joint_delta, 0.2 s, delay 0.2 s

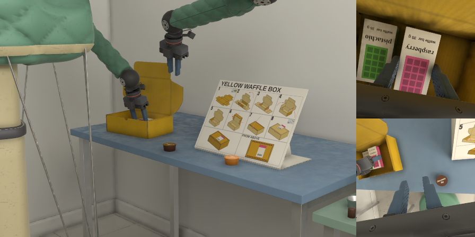R joints 81 28 -105 125 56 -61 -96, 561 99 310, 19 35 -92, 38 -89 -26, 26. L joints 67 66 -119 114 31 -53 -79, 554 426 54, 28 12 -95, 40 -92 0, 57. Torso joints 931. Base. Camera -365 -1690 509, 46 87 -19, 88 -47 -1

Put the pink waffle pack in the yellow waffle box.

R500499500503498498503500 L477485502477480512517498
